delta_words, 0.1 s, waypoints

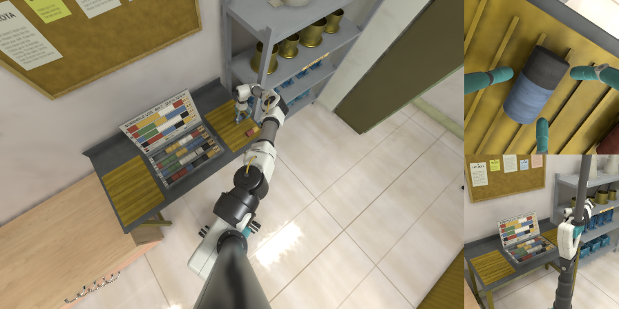R 63 1153 762, 0 100 0, 59 0 -81, 75, tips 0 -44 200, 38 22 199, -37 22 200. Base. Head -57 68. Camera 1183, 0 93 37, 100 0 0

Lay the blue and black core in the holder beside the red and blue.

R left 1 down 5 cw 1 tipright 1 open 1t500499501i500501500m499500500 B499500500 E503500
